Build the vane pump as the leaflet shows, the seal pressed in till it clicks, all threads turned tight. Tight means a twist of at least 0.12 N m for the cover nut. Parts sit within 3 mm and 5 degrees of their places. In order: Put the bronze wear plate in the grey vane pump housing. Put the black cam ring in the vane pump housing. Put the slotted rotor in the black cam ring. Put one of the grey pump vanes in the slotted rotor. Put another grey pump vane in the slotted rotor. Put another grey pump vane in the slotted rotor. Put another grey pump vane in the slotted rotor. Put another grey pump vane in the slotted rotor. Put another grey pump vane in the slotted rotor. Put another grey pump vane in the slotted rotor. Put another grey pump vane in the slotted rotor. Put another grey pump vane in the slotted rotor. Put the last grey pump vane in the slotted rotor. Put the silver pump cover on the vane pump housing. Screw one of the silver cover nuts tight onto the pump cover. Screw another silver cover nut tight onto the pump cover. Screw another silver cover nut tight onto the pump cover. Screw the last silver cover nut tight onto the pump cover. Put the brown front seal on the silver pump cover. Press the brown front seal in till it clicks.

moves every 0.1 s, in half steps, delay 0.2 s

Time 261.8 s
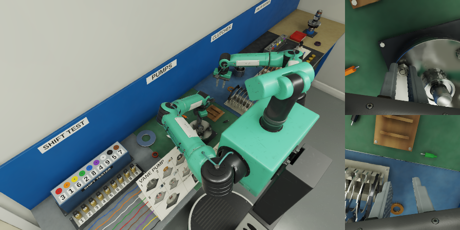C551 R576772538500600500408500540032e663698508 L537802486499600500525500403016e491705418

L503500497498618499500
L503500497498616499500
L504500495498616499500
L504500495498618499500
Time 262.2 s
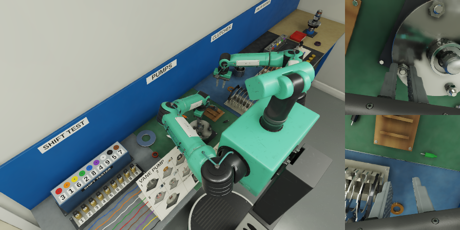C551 R577772538500600500408500540032e663698508 L537802486499600500445499417016e491705418

L504500495498618499500
L502500494498610499500
L502500494498572499500
hold
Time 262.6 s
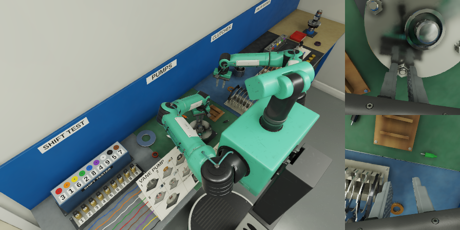C551 R576772538500600500408500540032e663698508 L537802487499600500401499485016e491705418

hold
hold
L502498494498484499511
L502496494500464500500
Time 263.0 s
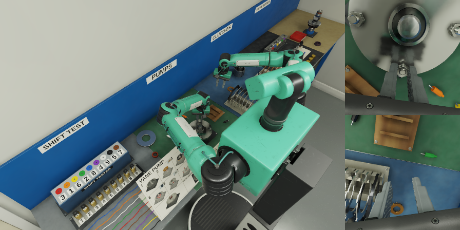C551 R577772538500600500408500540032e663698508 L537802487499600500400499506016e491705418

L501496496500430500500
L499496497500402500500
L500498496500388500500e506500502
L499498497500384500500
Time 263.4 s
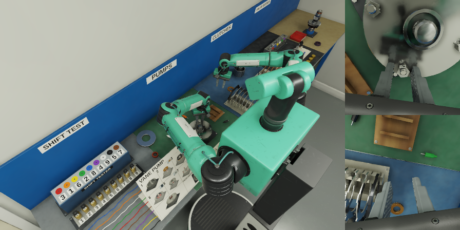C551 R577772538500600500408500540032e663698508 L538802486499600500405499470027e491705418

L501498498502384501500
L501498496502384501500
L501498496502384501500
L499498497500384500500
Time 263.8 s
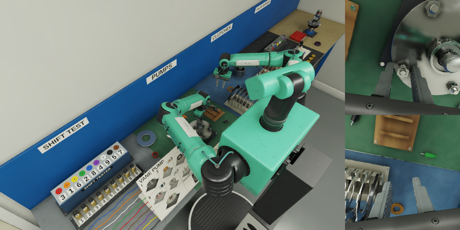C551 R576772538500600500408500540032e663698508 L538802486499600500458499409027e492705418

L499498497500384500500e506500502
L499498497502384501500
L501498496502384501500
L501498496502384501500
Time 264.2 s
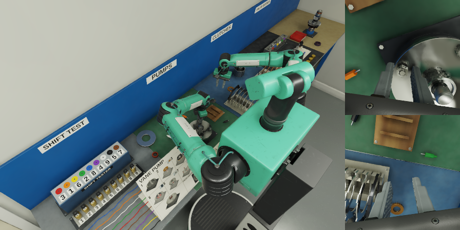C551 R576772538500600500408500540032e663698508 L537802486499600499539500408027e492705418

L500498496500384500500
L500498496500384500500
L499498497502384501500
L501498498502384501500e509496506
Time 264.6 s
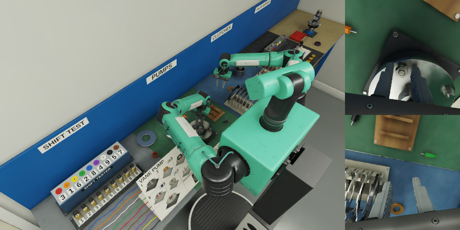C551 R576772538500600500408500540032e663698508 L538802486499600499594500467027e492705418

L501498498502384501500
L501496496502384501500
L500498496500384500500
L497498497500384500500
